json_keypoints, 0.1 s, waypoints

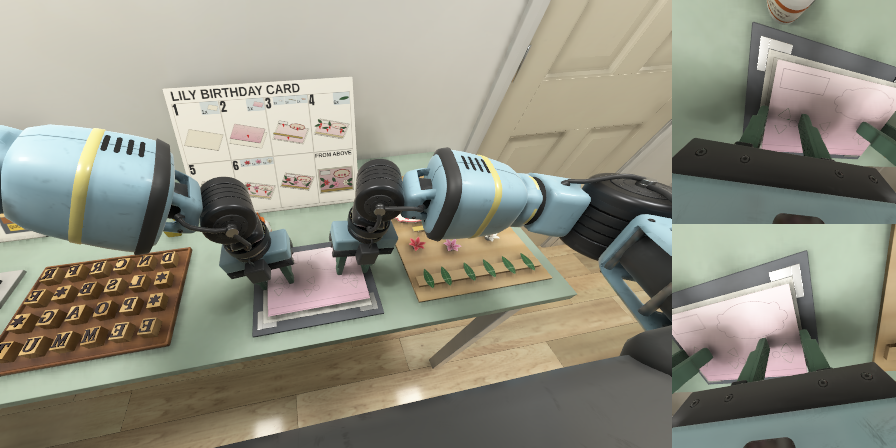R 463 -96 26, 0 14 -99, -1 -99 -14, 43. L 461 59 25, 0 -15 -99, 0 -99 15, 43. Base. Head -10 49. Camera 199 -14 479, 64 -12 -76, -18 -98 0
{"right": {"points": [462.3, -113.3, 144.6, 463.0, -64.9, 30.4, 462.3, -127.6, 21.4]}, "left": {"points": [461.4, 76.7, 143.7, 461.4, 27.7, 29.8, 461.3, 89.8, 20.4]}, "base": [0.0, 0.0, 0.000], "head": [-0.180, 0.856]}

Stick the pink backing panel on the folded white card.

{"right": {"points": [461.2, -105.2, 137.5, 461.3, -55.7, 24.1, 461.1, -115.1, 14.2]}, "left": {"points": [461.1, 76.0, 137.7, 460.1, 25.9, 24.8, 460.5, 84.0, 14.4]}, "base": [-0.2, 0.6, 0.000], "head": [-0.178, 0.857]}
